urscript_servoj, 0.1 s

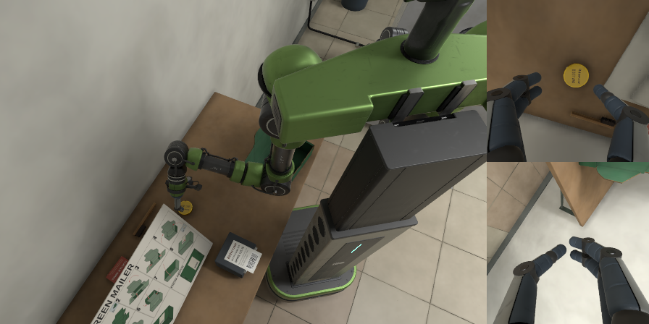R joints 12 10 110 16 -103 -104, 549 -174 1026, 15 78 -61, -34 62 71, 4, tips 0 -11 145, 12 11 147, -12 10 146. L joints 70 -7 113 -39 -103 -101, 138 552 892, 4 -3 -100, -93 35 -5, 79, tips 0 49 145, 12 -48 146, -12 -48 146. Torso joints 693. Base. Camera -374 395 2043, 48 -7 -88, -17 -99 -1
servoj([0.2033, 0.1774, 1.9222, 0.2734, -1.7904, -1.8077]) # right
rq_move(246) # right
set_thumb([0.000, -0.011, 0.145]) # right
set_index([0.012, 0.011, 0.147]) # right
set_middle([-0.012, 0.010, 0.146]) # right
servoj([1.2201, -0.1164, 1.9747, -0.6720, -1.8041, -1.7672]) # left
rq_move(95) # left
set_thumb([0.000, 0.049, 0.145]) # left
set_index([0.012, -0.048, 0.146]) # left
set_middle([-0.012, -0.048, 0.146]) # left
set_torso([0.693])
set_base([0.000, 0.000, 0.0000])

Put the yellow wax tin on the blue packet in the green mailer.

rq_move(247) # right
set_index([0.012, 0.010, 0.147]) # right
servoj([1.2333, -0.0990, 1.9190, -0.7214, -1.8042, -1.6775]) # left
rq_move(94) # left
